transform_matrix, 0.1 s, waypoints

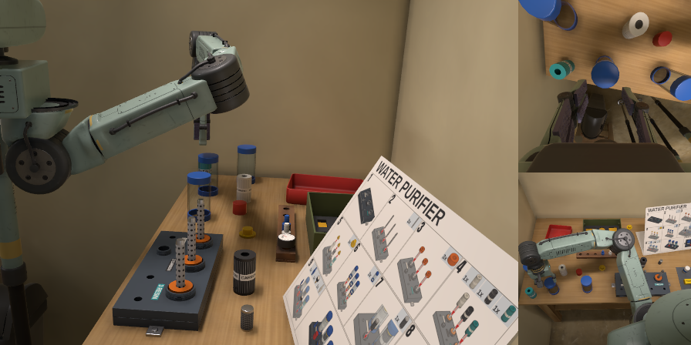R 554 362 166, -1 -1 -100, -5 -100 1, 58. Base. Camera 437 -935 459, 20 94 -29, 98 -20 4
matrix: 0.999 -0.047 -0.011 0.554 -0.047 -0.999 -0.008 0.362 -0.011 0.008 -1.000 0.166; gripper: 0.058
base: 0.000 0.000 0.000

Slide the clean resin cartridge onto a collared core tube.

matrix: 0.997 -0.078 -0.003 0.569 -0.078 -0.997 0.001 0.457 -0.003 -0.001 -1.000 0.140
